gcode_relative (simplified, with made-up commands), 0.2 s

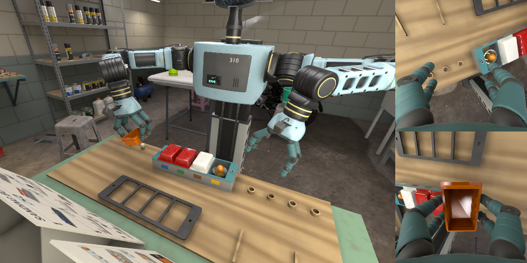R 458 -185 146, -2 26 -97, 13 -96 -26, 55, tips 19 -35 131, 19 36 131, -19 36 131, -19 -35 131. L 402 240 164, 12 -25 -96, -32 -93 20, 95, tips 19 56 132, 19 -56 131, -19 -56 131, -19 56 131. Base. Camera 878 236 464, -81 -37 -47, -43 90 4

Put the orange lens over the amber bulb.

T1 G91 G1 X0.2 Y13.6 Z9.6 A7.8 B1.1 C-0.1 S40.5
T2 G91 G1 X4.9 Y-14.8 Z10.0 A-3.1 B-3.8 C-4.4 S95.9
